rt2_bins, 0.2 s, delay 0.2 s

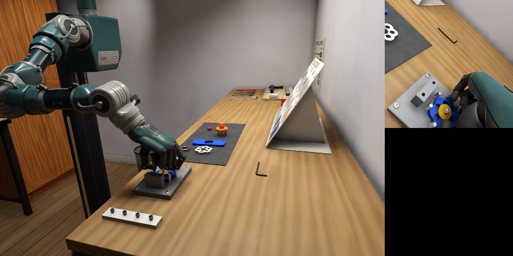R 550 -397 31, -3 4 -100, 98 22 -2, 19, tips 17 23 106, 17 70 107, 6 43 70, -10 41 61, -21 39 55. Base. Camera 832 -896 318, -35 89 -30, 94 35 -6

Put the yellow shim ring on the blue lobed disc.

0 128 128 136 128 128 128 200 128 128 128 128 128 128 128 128 128 128 128 129 128 128 129 128 128 128
